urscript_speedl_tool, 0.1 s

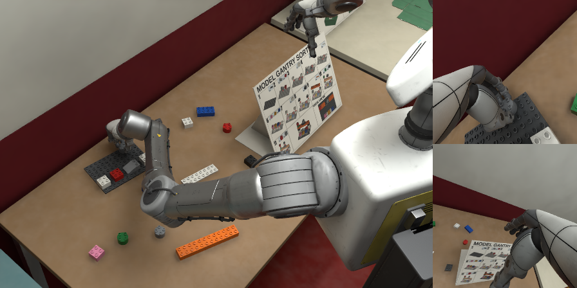R 278 805 1130, 0 100 0, -37 0 93, 104, tips 9 -10 133, 25 112 135, 7 113 135, -11 113 131. L -225 1275 1139, -1 100 1, 63 1 -78, 22, tips 15 -30 134, 26 -69 135, 6 -69 135, -11 -47 60. Base. Camera 1306, 5 74 67, 100 -7 0

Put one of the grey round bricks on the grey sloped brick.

speedl(in_tool([0.000, 0.000, 0.000, 0.00, 0.00, 0.00]), a=5) # right
rq_move(0) # right
set_thumb([0.000, 0.000, 0.000]) # right
set_index([0.000, 0.000, 0.000]) # right
set_middle([0.000, 0.000, 0.000]) # right
set_ring([0.000, 0.000, 0.000]) # right
speedl(in_tool([0.000, 0.011, 0.001, 0.00, 0.00, 0.00]), a=5) # left
rq_move(236) # left
set_thumb([0.000, 0.000, 0.000]) # left
set_index([0.000, 0.000, 0.000]) # left
set_middle([0.000, 0.000, 0.000]) # left
set_ring([0.000, 0.000, 0.000]) # left
set_base([0.000, 0.000, 0.00])
